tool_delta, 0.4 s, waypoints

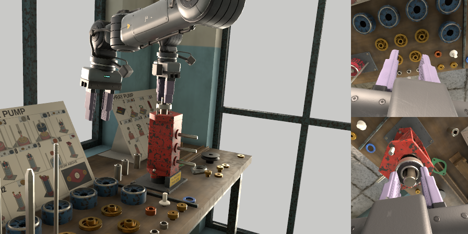R -27 152 1136, -1 100 0, -56 0 83, 36. L -195 176 885, -9 100 -1, 76 7 64, 36. Base. Camera 452, 1 18 98, 100 -7 0

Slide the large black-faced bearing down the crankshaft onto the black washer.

R500500513 B500500500
